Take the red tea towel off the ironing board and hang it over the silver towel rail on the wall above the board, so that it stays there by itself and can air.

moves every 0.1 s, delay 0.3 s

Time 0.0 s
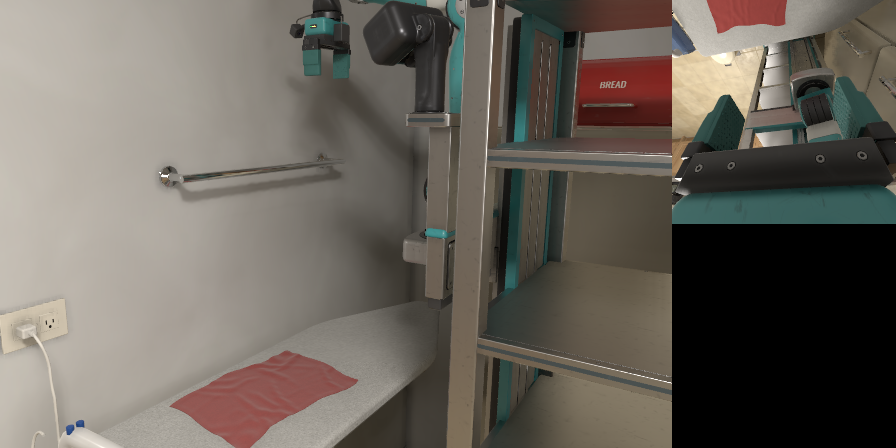C512 R495482555500600500557500582094e567452529

hold
R500504500
R499510500500500500497
R498520499
R497531499500501500497
R497542499
R496549499500501500497
R496552499500502500500
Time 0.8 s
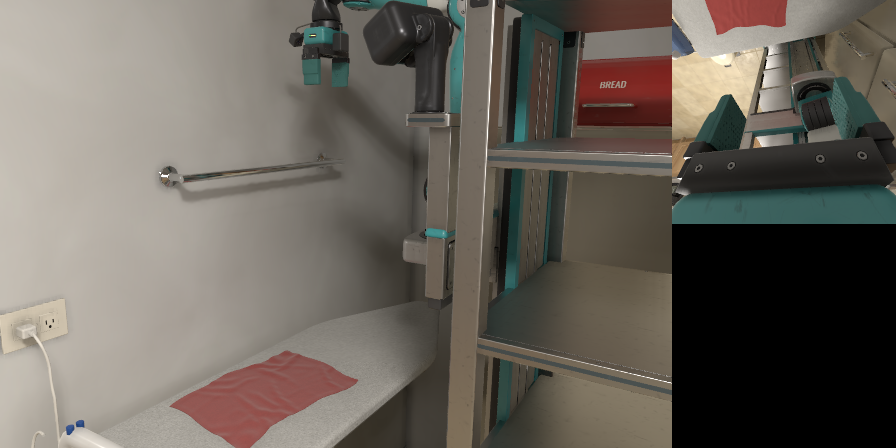C512 R495489555500600500557500582088e567452529

R495553499500502500497
R495554499
R496553499500501501496
R496553499500502501500
R495552499500502500500
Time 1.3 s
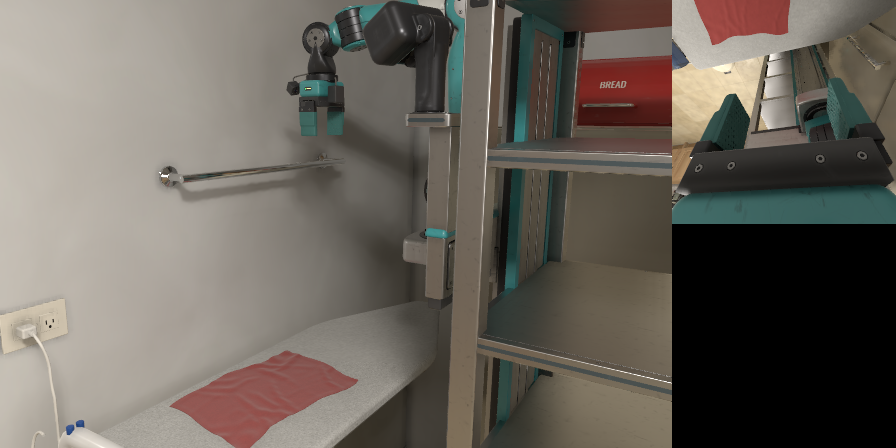C512 R492519554500600500559500581082e564452530

R495552499
R496553499500501500495
R496553499500502501500
R496554499500502501496
R495553499
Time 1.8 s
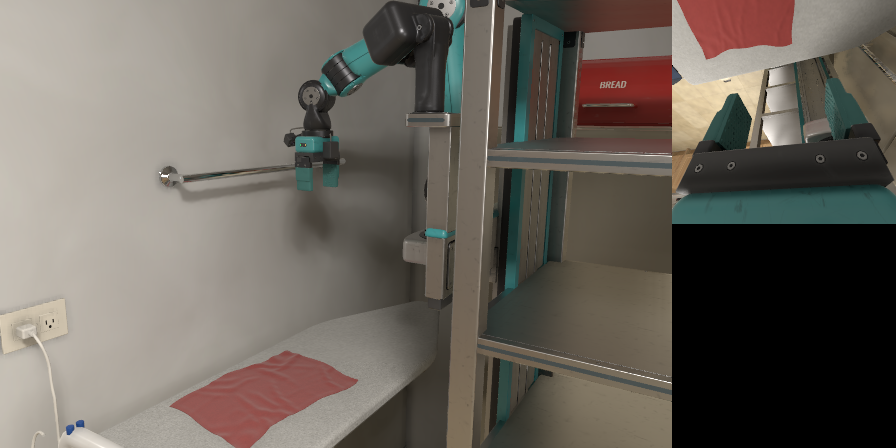C512 R490546554501600500561500579073e554452533

R495553499500501500497
R495553499500502500500
R496553499
R496552499500501500500
R495554499500501500495
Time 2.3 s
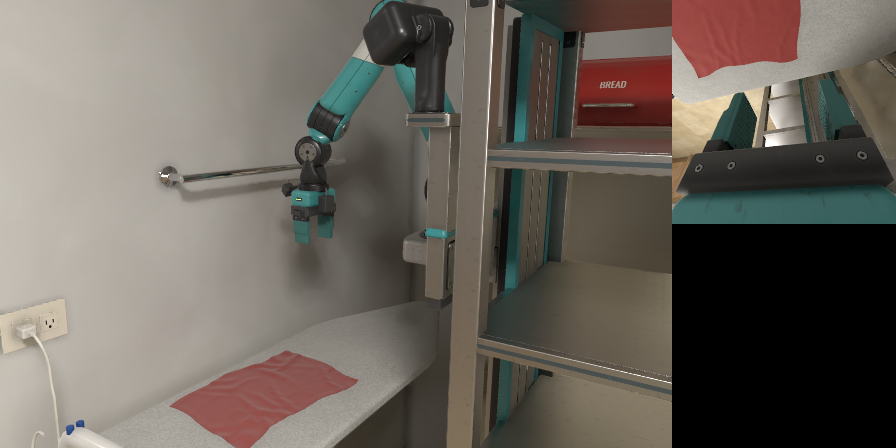C512 R488575553500600500563500577066e530458540

R495553499500501501500
R496553499500501501500
R496552500500501500500
R496552500500501500500
R498547500
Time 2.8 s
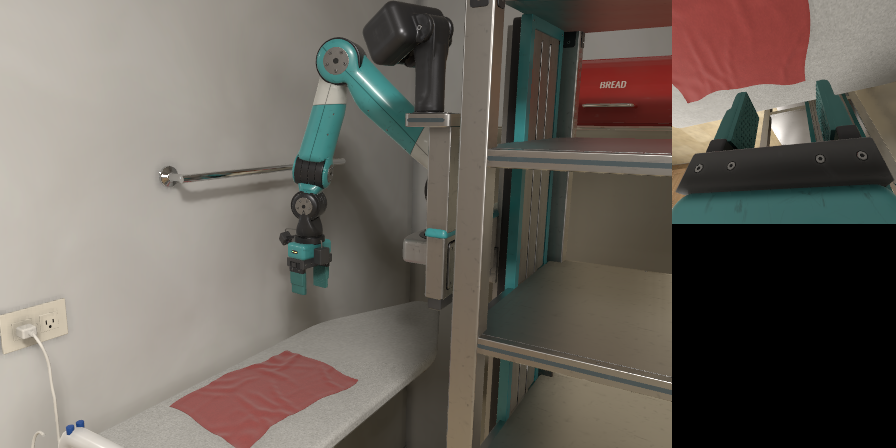C512 R485607552500600500565500576061e499480549

R499540499
R499531499
R499521500
R500511500
hold
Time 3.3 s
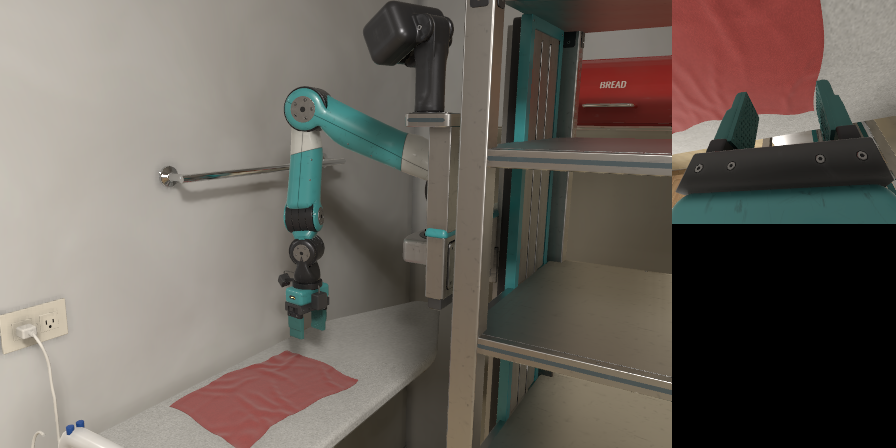C512 R484631552500600500566500575061e485503552

hold
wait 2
R500509501
R501520503
R501531504
R502537504
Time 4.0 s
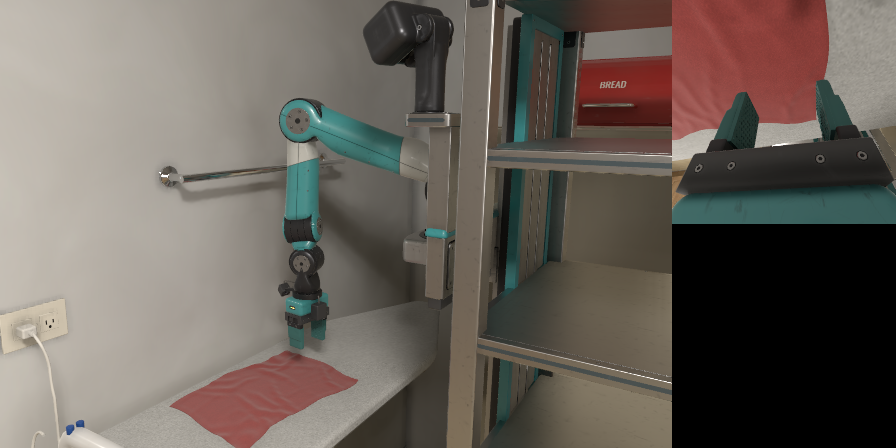C512 R484634552500600500566500575061e483506552

R501532503
R501522502
R500514500
R500509500
hold
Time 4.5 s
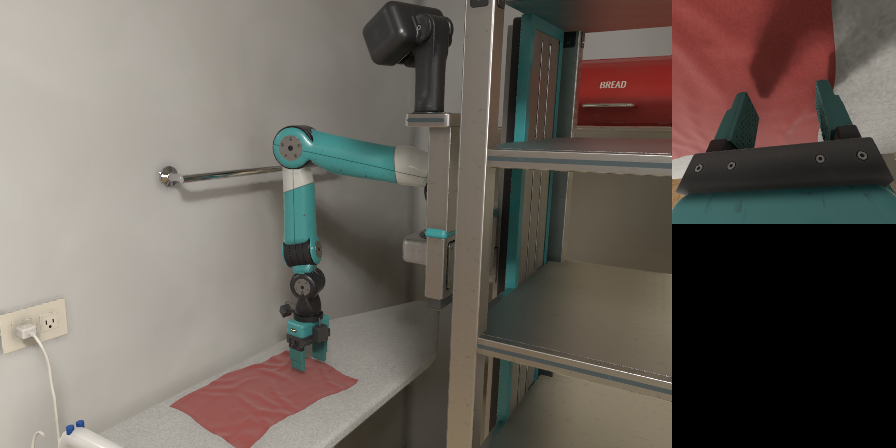C512 R484649554500600500566500575061e479521556

R500507500500500500497
hold
R500507500500500500490
hold
R500507500500500500508
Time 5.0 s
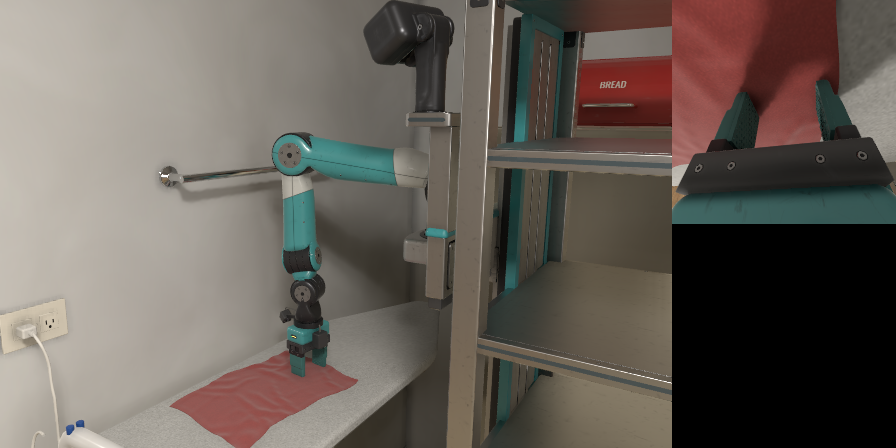C512 R484652554500600500566500575059e479524556

hold
hold
hold
R501505500
R501504500500500500490
